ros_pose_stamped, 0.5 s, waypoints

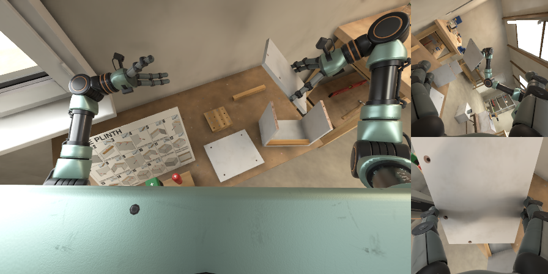R 537 -296 367, 5 63 -78, 95 -27 -16, 126, tips 0 -81 142, 12 81 142, -12 81 142. L 520 144 433, 23 -97 12, -49 0 87, 126, tips 0 90 136, 12 -88 137, -12 -88 137. Base. Camera 113 5 821, 42 0 -91, 1 -100 0
right_pose: {position: {x: 0.5369, y: -0.2961, z: 0.3671}, orientation: {x: -0.768, y: -0.548, z: -0.213, w: 0.256}}
right_gripper: {position: 0.1261}
right_thumb: {thumb_x: 0.0000, thumb_y: -0.0811, thumb_z: 0.1420}
right_index: {index_x: 0.0115, index_y: 0.0808, index_z: 0.1424}
right_middle: {middle_x: -0.0115, middle_y: 0.0808, middle_z: 0.1425}
left_pose: {position: {x: 0.5202, y: 0.1436, z: 0.4331}, orientation: {x: 0.657, y: -0.088, z: 0.265, w: 0.701}}
left_gripper: {position: 0.1261}
left_thumb: {thumb_x: 0.0000, thumb_y: 0.0899, thumb_z: 0.1360}
left_index: {index_x: 0.0115, index_y: -0.0885, index_z: 0.1371}
left_middle: {middle_x: -0.0115, middle_y: -0.0885, middle_z: 0.1372}
base: {forward: 0.0000, left: 0.0000, turn_left: 0.000}

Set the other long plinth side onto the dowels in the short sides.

right_pose: {position: {x: 0.5385, y: -0.2997, z: 0.3662}, orientation: {x: -0.767, y: -0.547, z: -0.214, w: 0.257}}
right_thumb: {thumb_x: 0.0000, thumb_y: -0.0421, thumb_z: 0.1510}
right_index: {index_x: 0.0115, index_y: 0.0500, index_z: 0.1512}
right_middle: {middle_x: -0.0115, middle_y: 0.0508, middle_z: 0.1515}
left_pose: {position: {x: 0.5219, y: 0.1401, z: 0.4327}, orientation: {x: 0.658, y: -0.088, z: 0.265, w: 0.700}}
left_index: {index_x: 0.0115, index_y: -0.0894, index_z: 0.1375}
left_middle: {middle_x: -0.0115, middle_y: -0.0892, middle_z: 0.1373}
base: {forward: -0.0094, left: 0.0133, turn_left: 0.008}
